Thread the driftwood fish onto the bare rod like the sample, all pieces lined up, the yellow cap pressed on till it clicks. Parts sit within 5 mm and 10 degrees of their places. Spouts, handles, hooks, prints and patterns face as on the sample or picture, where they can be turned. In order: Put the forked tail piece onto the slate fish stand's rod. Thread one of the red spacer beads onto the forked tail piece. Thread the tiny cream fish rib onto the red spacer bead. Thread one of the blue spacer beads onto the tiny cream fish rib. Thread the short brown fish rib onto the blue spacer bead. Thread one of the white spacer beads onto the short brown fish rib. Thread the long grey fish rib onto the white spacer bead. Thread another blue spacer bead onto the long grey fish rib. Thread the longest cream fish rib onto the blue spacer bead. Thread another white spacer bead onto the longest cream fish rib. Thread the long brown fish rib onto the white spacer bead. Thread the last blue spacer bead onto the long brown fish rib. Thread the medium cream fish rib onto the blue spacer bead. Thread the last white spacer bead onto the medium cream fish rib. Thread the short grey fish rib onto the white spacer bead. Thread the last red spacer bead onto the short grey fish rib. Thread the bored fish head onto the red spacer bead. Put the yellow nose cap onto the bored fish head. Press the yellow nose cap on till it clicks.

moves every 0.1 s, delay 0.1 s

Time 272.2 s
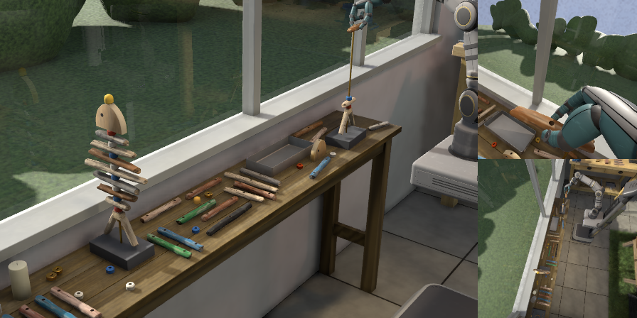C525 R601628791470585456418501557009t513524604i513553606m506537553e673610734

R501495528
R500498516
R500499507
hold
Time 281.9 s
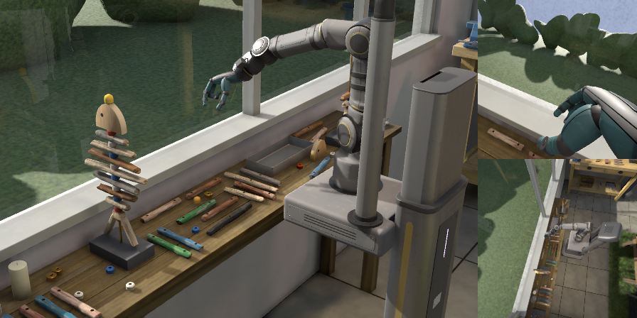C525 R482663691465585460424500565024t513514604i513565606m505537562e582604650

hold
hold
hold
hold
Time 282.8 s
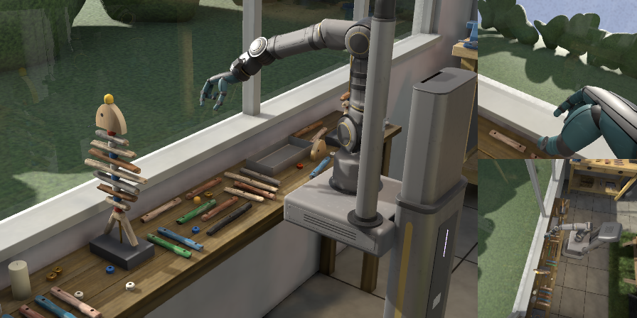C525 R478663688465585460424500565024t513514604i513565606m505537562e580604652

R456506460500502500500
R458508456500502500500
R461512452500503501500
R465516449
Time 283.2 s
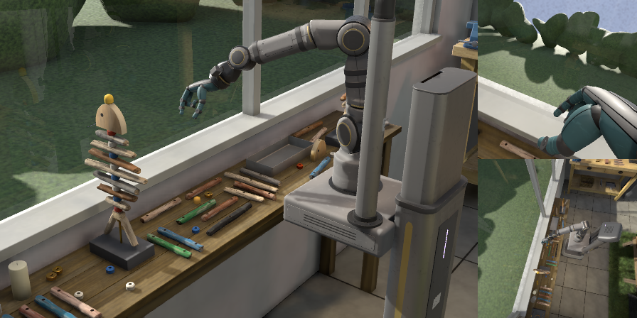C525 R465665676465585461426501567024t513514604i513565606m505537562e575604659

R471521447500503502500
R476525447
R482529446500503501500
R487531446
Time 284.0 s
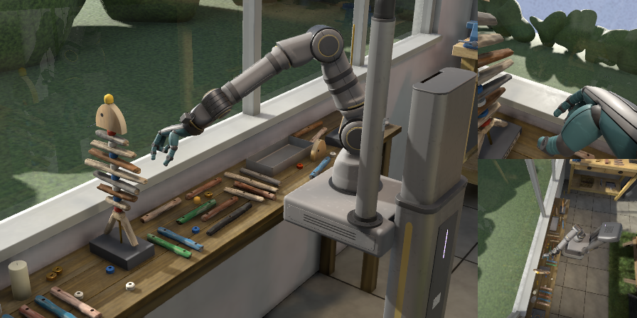C525 R449686635463585463430500571024t513514604i513565606m505537562e552612657

R502538448499502501500
R502538448500502500500
R501538449500503500500
R500538449
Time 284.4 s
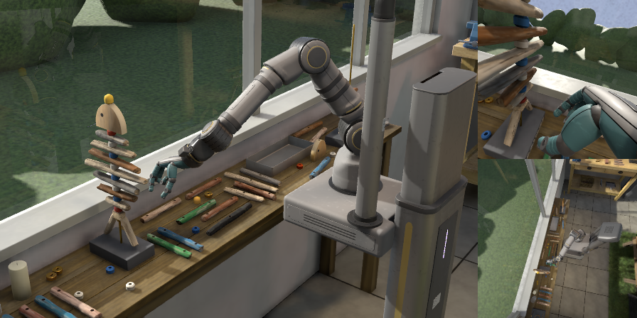C525 R449698619461585464432500573024t513514604i513565606m505537562e545617651

R498539450500502500500
R495539450499502500500
R492539451499502500500
R489539451499502500500e478550469
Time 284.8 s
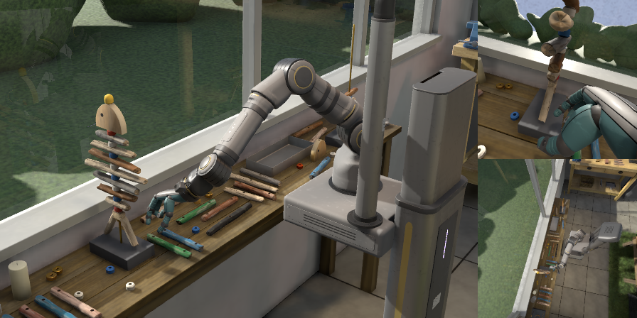C525 R448712600460585465434500575024t513514604i513565606m505537562e535628640

R485537455e481554471
R481533461500501501500
R481525471
R483518480
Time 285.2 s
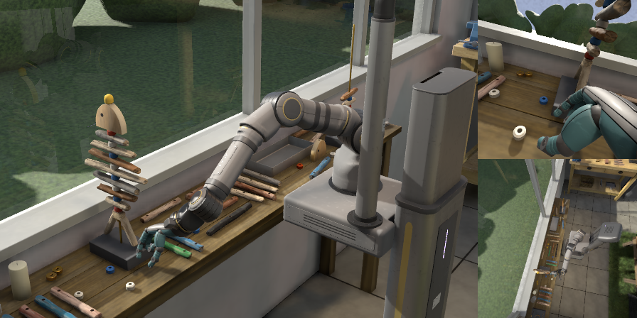C525 R442727582460585466436500576024t513514604i513565606m505537562e527651627

R489509489
hold
R498499500
hold
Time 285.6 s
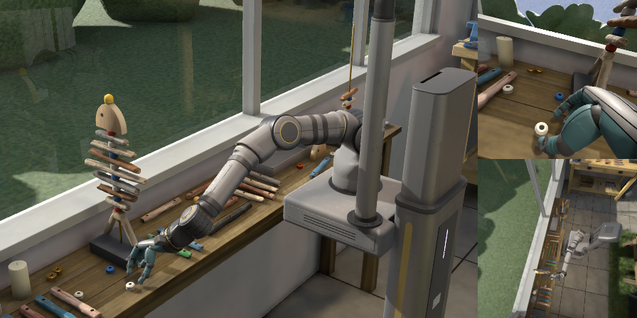C525 R439731578459585466436500576024t513514604i513565606m505537562e527658625

hold
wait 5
R497506498t500505500i500494500
R493513495
R492516495t500505500i500494500
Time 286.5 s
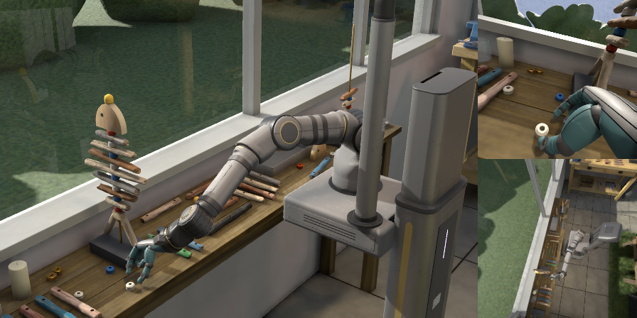C525 R438732578459585466435500576021t513516604i513562606m506537562e527661624

R494512497t500504500i500494500
R497506499t499504500i500494500
Rt499504500i500493500
Rt500504500i501493500
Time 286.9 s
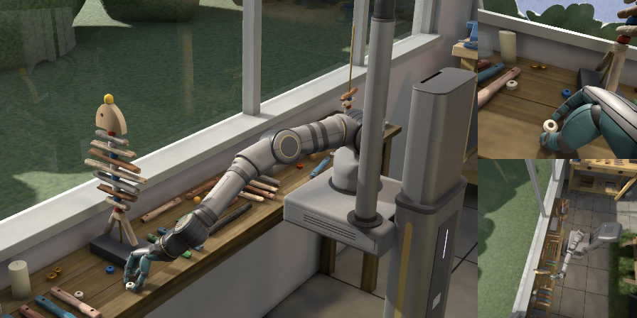C525 R436736576459585466435500576012t513521604i513554606m506537562e527667622

Rt500502500
Rt501504499i501494498
Rt501510497i501491496m500500497
Rt501514496i501488495
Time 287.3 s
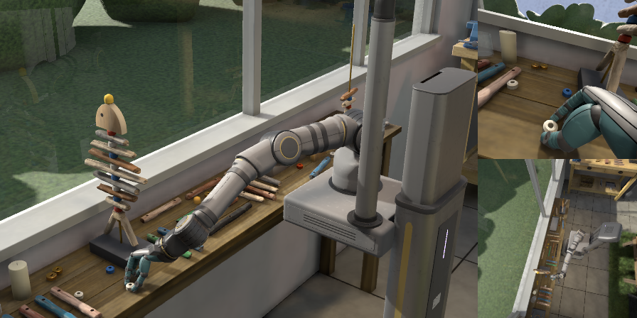C525 R436736576459585466435500576010t513521605i513551606m506537562e527667622

hold
Ri502488496m500500497
R501497501
R501487501m500500497
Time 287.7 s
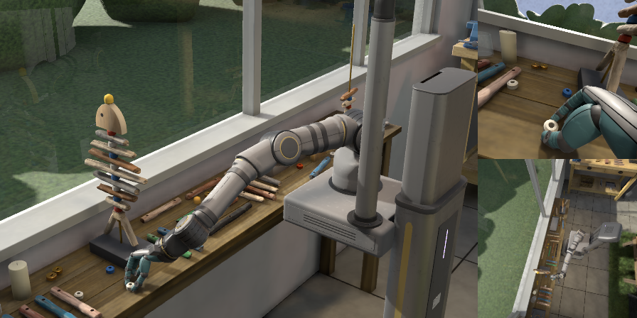C525 R436736576459585466435500576009t513522604i513551605m506537558e527667622

R501477502
R504469511500501500500m500500497
R510467522
R517465536500503499500
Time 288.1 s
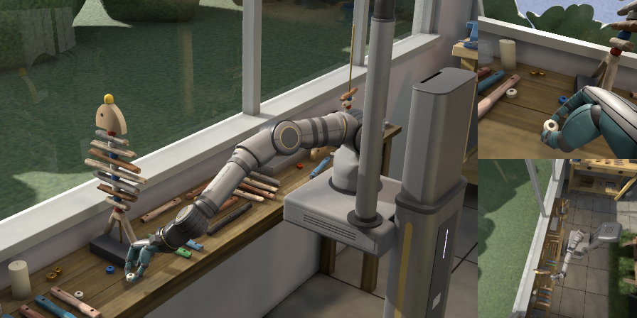C525 R437727579459585466436500577009t513522604i513551605m506537555e527656626

R523466547500505499500m500500498e508440531
R526468554500508499500e513443532
R528470556500511500500e518449530
R528471557500513500500
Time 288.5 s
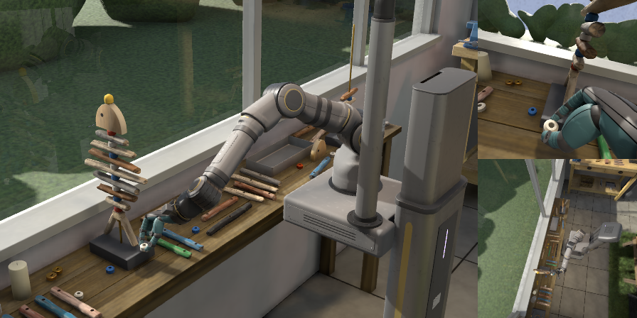C525 R446715596456584469442500582009t513522604i513551605m506537553e531635636

R529472557500514499500
R528473558500514499500
R528474558500515499500
R528474558501515500500
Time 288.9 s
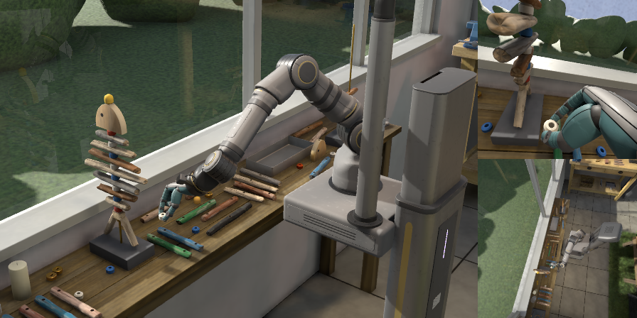C525 R454706614452584476455500589009t513522604i513551605m506537553e538624643

R528475557501515499500
R529475557500515499500
R529475557500514499500
R529475558500514500500
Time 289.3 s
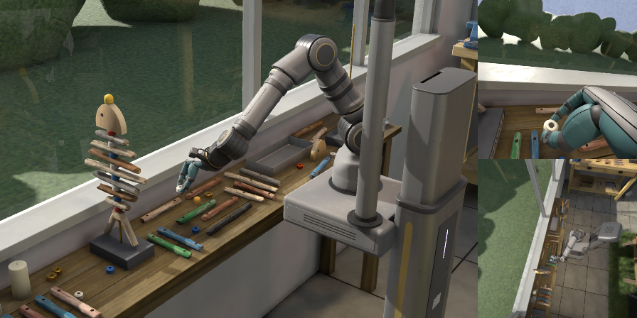C525 R465698634449585485472500596009t513522604i513551605m506537553e550613649

R528476558500514500500
R528476558500515500500
R528476557500515499500
R529476557500515499500
